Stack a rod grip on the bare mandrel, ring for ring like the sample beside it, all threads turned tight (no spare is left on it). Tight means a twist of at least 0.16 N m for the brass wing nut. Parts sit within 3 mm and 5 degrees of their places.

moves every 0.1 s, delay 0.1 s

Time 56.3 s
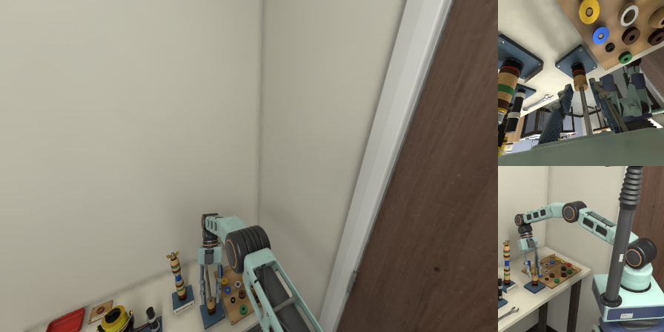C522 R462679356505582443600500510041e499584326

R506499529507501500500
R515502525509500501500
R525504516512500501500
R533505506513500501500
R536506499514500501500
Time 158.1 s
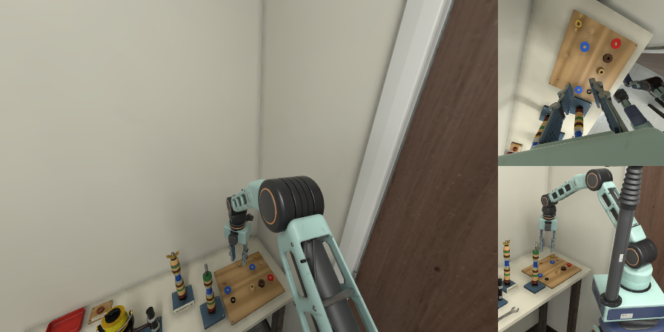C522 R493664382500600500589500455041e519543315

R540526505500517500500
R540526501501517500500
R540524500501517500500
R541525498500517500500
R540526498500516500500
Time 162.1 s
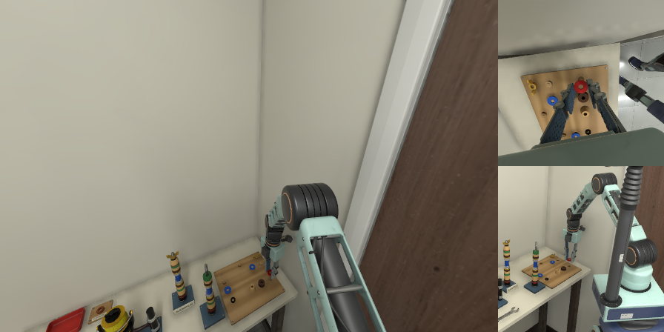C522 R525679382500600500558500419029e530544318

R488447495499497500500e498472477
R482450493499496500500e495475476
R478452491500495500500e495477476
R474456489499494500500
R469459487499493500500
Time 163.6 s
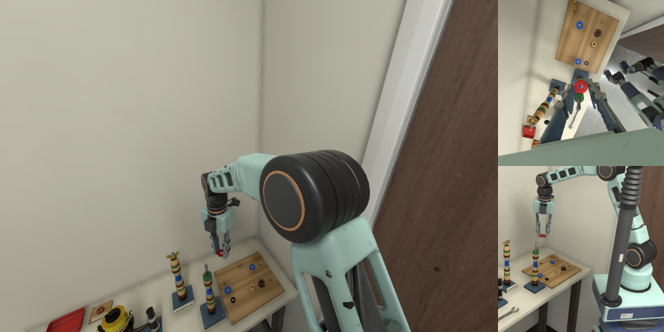C522 R471626359500600501592500461029e516523291

R485499488499482500500
R489501489499482500500
R493502490500482500500
R495502490500482501500
R496502491500484500500
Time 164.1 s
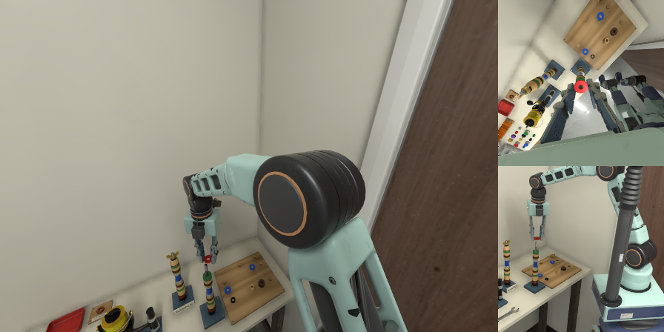C522 R464626353500600500600500495029e516522289

R497502494500489500500
R498501497500494500500
hold
hold
R500500500500500500506
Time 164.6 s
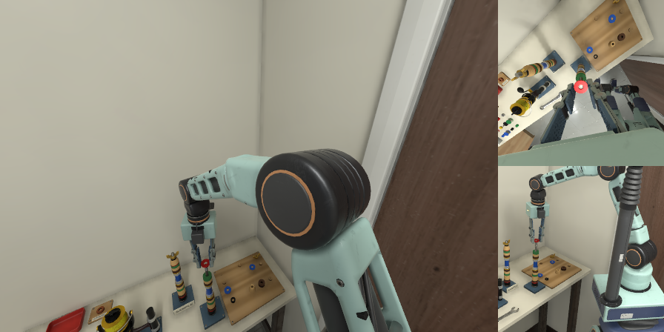C522 R463627351500600500600500510029e516522289

R500502500
R500503500
R500505500
R500506500
R500506500
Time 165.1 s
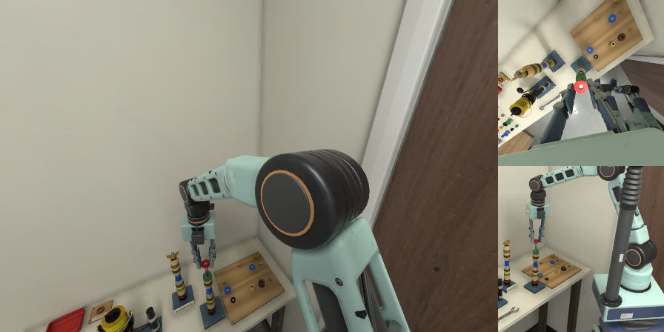C522 R463628351500600500600500510030e516522290

hold
hold
hold
R500508500
R500517500
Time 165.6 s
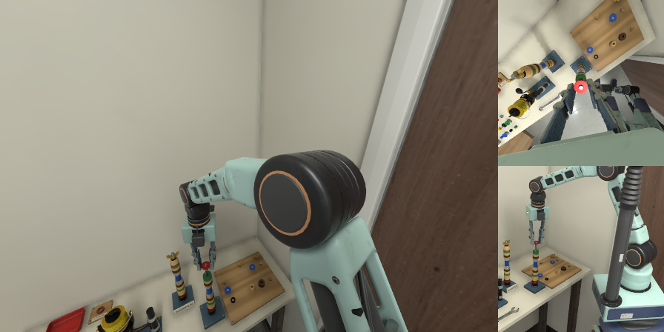C522 R463630351500600500600500510030e515523290

R499522501
R499520501
R500513500
R500506500500500500511
R500502500
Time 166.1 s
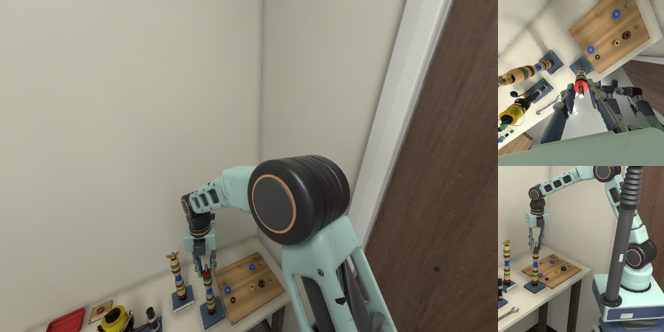C522 R463639351500600500600500510029e514525293

hold
hold
hold
hold
R499498512
R499498524
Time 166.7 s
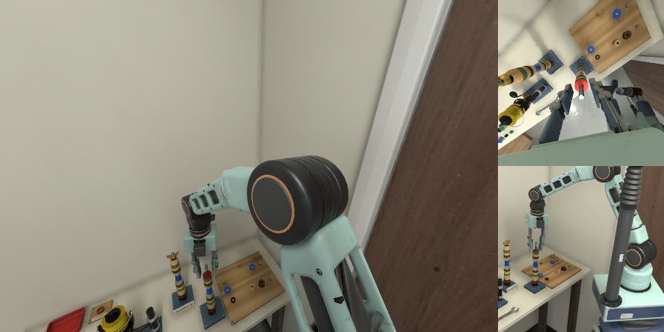C522 R463639351500600500600500510041e513526294

R503503528
R508510524500501500500
R518520517500502500500
R527530511500502500500
R532536508500503501500
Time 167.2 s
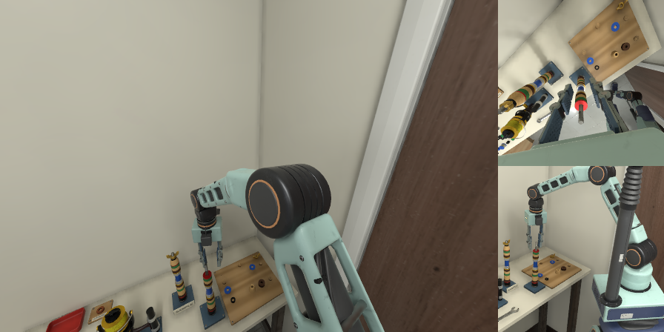C522 R467643363500600500600500508041e513531301

R533536507501504501500
R533537507501505500500
R532537506500505500500
R533537507500506500500
R533535507500507500500
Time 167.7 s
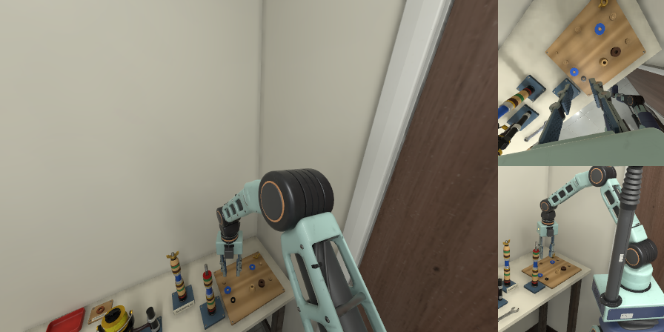C522 R486666367500600499600500499041e519538310

R533536506500508500500
R531535506501508500500
R526529506501508499500
R519521505500506500500
R510511502500503500500
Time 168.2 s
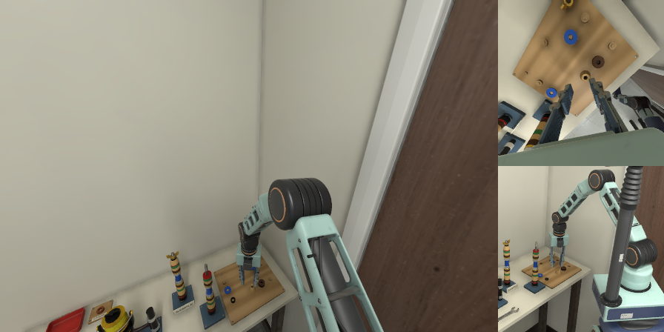C522 R502683370500600500599500485041e523546318

hold
hold
R500500500
hold
hold
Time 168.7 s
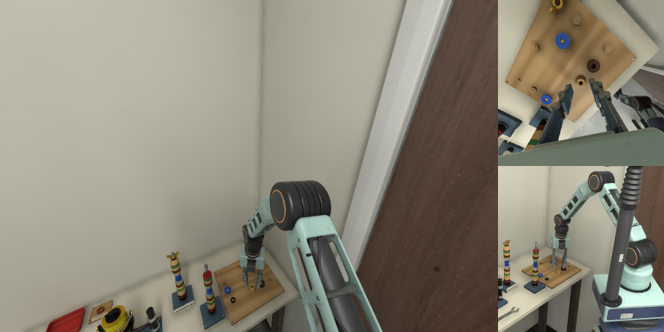C522 R504685371500600500599500483041e523547319

hold
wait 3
R500507500
R500514500
R499518501
R499517501
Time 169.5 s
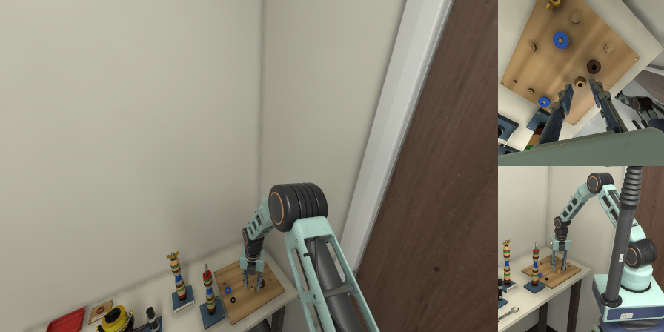C522 R504690371500600500599500483041e523550321

R500512500
R500505499
R500501500
hold
R500500500500500500483
hold
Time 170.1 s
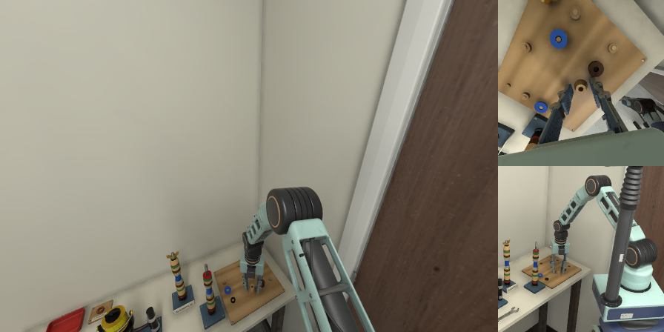C522 R504694371500600500599500483041e522552322

hold
hold
hold
hold
hold
hold
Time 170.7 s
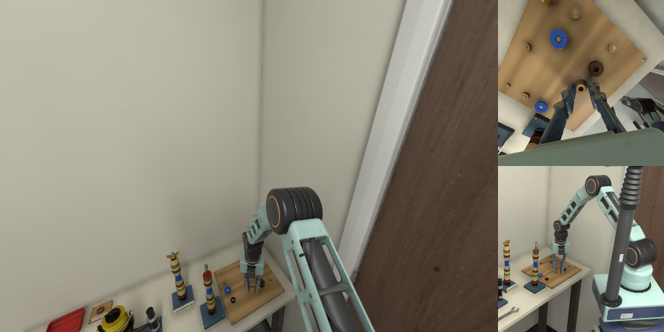C522 R504694371500600500599500483028e522552322

R500500500500500500493
R500500500500500500504
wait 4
R500488500500499500500
R500474500500498500500
R500461500500498500500
R499455499500497500500
R497451499500497500500
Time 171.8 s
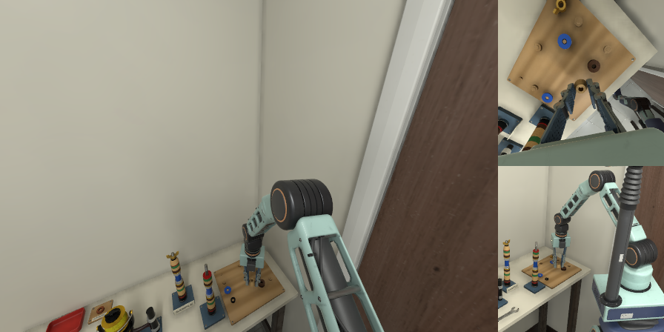C522 R504678371500600501599500487028e524542315

R495451499499497500500
R492451499499497500500
R490453499499496499500
R487453499500496499500
R483454499500496500500
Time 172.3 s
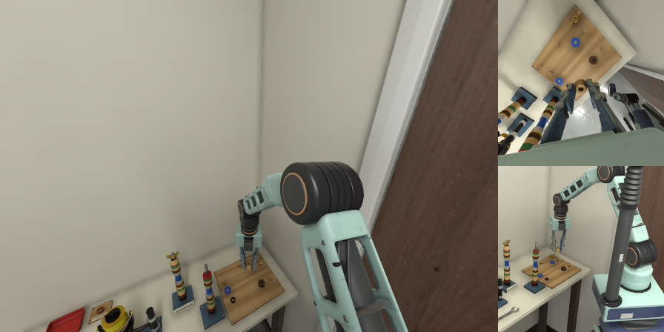C522 R499651370500600501600500493028e526530303

R478457498499496500500
R473459497499496500500
R468465496500497500500
R464469495500496500500
R461476488499496500500
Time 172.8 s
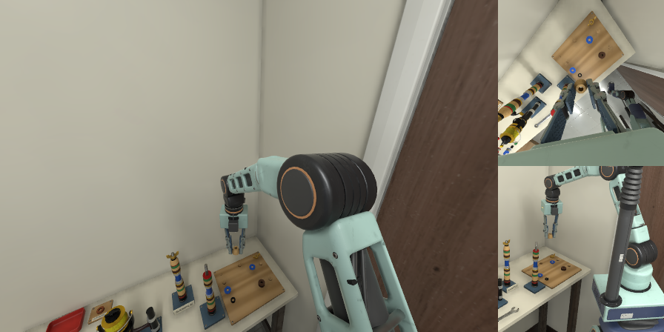C522 R483630369500600500600500501028e522525297

R461483480500496500500
R463489472500496500500
R468495467500496500500
R477500469500496500500
R484501476500497501500
